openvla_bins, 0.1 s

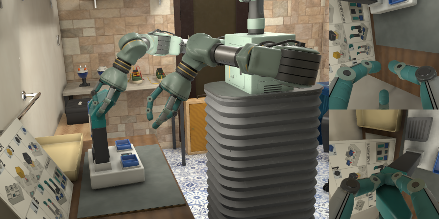R -220 0 1181, -48 87 5, 86 48 -18, 21, tips 0 -5 145, 5 4 146, -38 22 146. L -27 28 1040, -54 83 16, 68 32 67, 39, tips 0 16 147, 12 -7 147, -45 -26 147. Base. Camera 1334, -5 -97 -25

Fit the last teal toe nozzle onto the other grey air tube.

128 128 128 128 128 128 91 128 100 134 155 144 136 110 139 132 128 128 128 128 128 128 120 128 135 128 134 125 128 122 124 128 128 128 128
